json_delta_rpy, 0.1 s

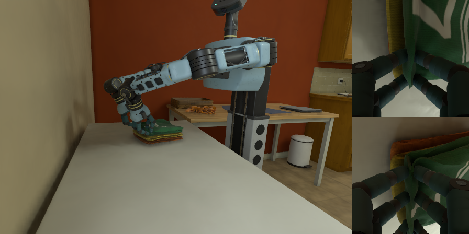R 484 -133 67, -47 7 -88, -87 -18 45, 1, tips 19 -9 128, 19 9 129, -19 10 130, -19 -7 128. L 461 -22 67, -40 -26 -88, -87 -19 46, 1, tips 17 9 129, 19 -8 129, -19 -8 129, -19 9 129. Base. Camera 707 836 325, -40 -89 -21, -91 41 4

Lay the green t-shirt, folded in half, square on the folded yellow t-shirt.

{"right": {"grip": 0.00, "thumb": {"thumb_x": -0.3, "thumb_y": -4.6, "thumb_z": 3.8}, "index": {"index_x": 0.0, "index_y": 4.7, "index_z": 5.8}, "middle": {"middle_x": 0.0, "middle_y": 4.7, "middle_z": 6.5}, "ring": {"ring_x": 0.0, "ring_y": -5.1, "ring_z": 7.2}}, "left": {"position": {"x": 0.7, "y": 0.7, "z": 0.3}, "thumb": {"thumb_x": 0.0, "thumb_y": 2.7, "thumb_z": 1.9}, "index": {"index_x": 0.0, "index_y": -4.4, "index_z": 4.8}, "middle": {"middle_x": 0.0, "middle_y": -4.1, "middle_z": 4.8}, "ring": {"ring_x": 0.0, "ring_y": 2.9, "ring_z": 5.0}}}
